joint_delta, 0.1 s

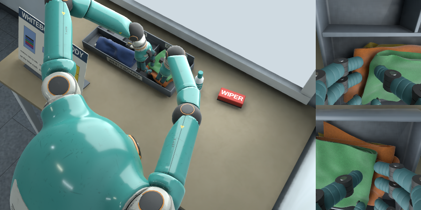R joints 113 -5 -81 34 95 -61 -139, 529 267 56, 9 33 -94, -93 -31 -20, 15, tips 0 -16 145, 12 15 146, -12 15 147. L joints 120 89 -121 110 -88 41 59, 506 339 58, 23 -12 -96, 94 30 19, 14, tips 0 16 145, 12 -15 147, -12 -16 147. Torso joints 409. Base. Camera -79 -410 1264, 34 40 -85, 79 -62 3

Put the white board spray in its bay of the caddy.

R505501507500511473501501t500500500i500501500m500500500 L505502506499536525478499t500500500i500500500m500500500 B500500500
